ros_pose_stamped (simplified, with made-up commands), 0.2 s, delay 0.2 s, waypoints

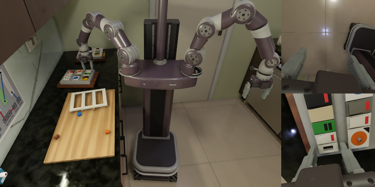R -217 -560 71, 0 1 -100, 5 -100 -1, 54. L 179 525 138, 0 0 -100, 0 -100 0, 94. Base. Camera 1007 -50 770, -79 -6 -61, -6 100 -2
right_pose: {position: {x: -0.2172, y: -0.5598, z: 0.0707}, orientation: {x: -1.000, y: -0.024, z: 0.001, w: 0.004}}
right_gripper: {position: 0.0536}
left_pose: {position: {x: 0.1786, y: 0.5251, z: 0.1381}, orientation: {x: 1.000, y: 0.000, z: 0.000, w: 0.000}}
left_gripper: {position: 0.0940}
base: {forward: 0.0000, left: 0.0000, turn_left: 0.000}

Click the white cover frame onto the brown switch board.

right_pose: {position: {x: -0.1457, y: -0.5467, z: 0.0893}, orientation: {x: -1.000, y: -0.025, z: 0.000, w: 0.004}}
right_gripper: {position: 0.0376}
left_pose: {position: {x: 0.1782, y: 0.5248, z: 0.1382}, orientation: {x: 1.000, y: 0.000, z: 0.000, w: 0.001}}
base: {forward: 0.0005, left: 0.0002, turn_left: 0.000}
